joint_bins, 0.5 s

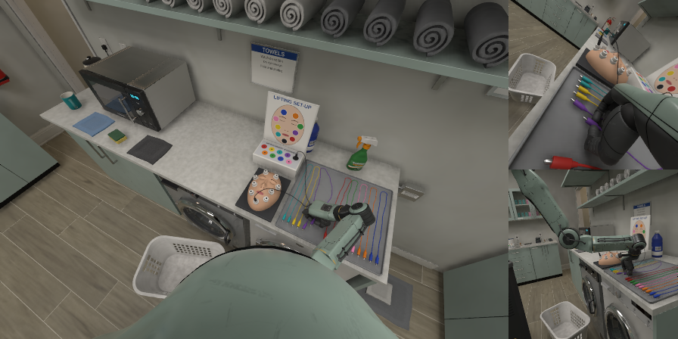R joints 41 20 67 39 -91 -99, 525 -218 1, 5 1 -100, 54 84 4, 0, tips 22 42 128, 25 69 129, 8 52 87, -13 48 78. Torso joints 839. Base. Camera 104 8 911, 60 7 -80, 11 -99 0

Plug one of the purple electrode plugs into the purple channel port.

128 127 138 128 121 133 0 128 128 128 128 128 128 128 128 123 128 128 124 128 128 128 128
